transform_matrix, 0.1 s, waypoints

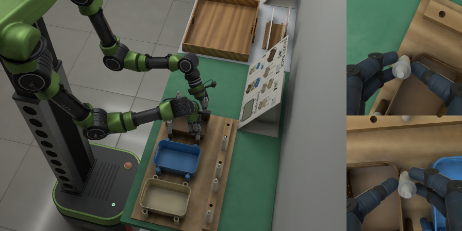R 598 28 990, 30 -4 -95, 1 -100 5, 15, tips 0 -16 143, 12 14 146, -12 18 146. L 596 179 989, 29 18 -94, 35 -93 -7, 15, tips 0 16 143, 12 -16 147, -12 -15 146. Base. Camera 762 -953 2483, -16 56 -81, 97 26 -1
right matrix: 0.952 0.014 0.304 0.598 0.027 -0.999 -0.040 0.028 0.304 0.046 -0.952 0.990; gripper: 0.015; thumb: 0.000 -0.016 0.143; index: 0.012 0.014 0.146; middle: -0.012 0.018 0.146
left matrix: 0.891 0.349 0.291 0.596 0.309 -0.935 0.177 0.179 0.334 -0.068 -0.940 0.989; gripper: 0.015; thumb: 0.000 0.016 0.143; index: 0.012 -0.016 0.147; middle: -0.012 -0.015 0.146
base: 0.000 0.000 0.000

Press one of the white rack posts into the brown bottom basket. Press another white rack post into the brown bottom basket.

right matrix: 0.952 0.014 0.306 0.598 0.027 -0.999 -0.039 0.028 0.305 0.046 -0.951 0.992; gripper: 0.029; thumb: 0.000 -0.024 0.145; index: 0.012 0.023 0.146; middle: -0.012 0.023 0.146
left matrix: 0.890 0.349 0.292 0.596 0.308 -0.935 0.176 0.179 0.335 -0.067 -0.940 0.991; gripper: 0.031; thumb: 0.000 0.025 0.145; index: 0.012 -0.024 0.146; middle: -0.012 -0.024 0.146
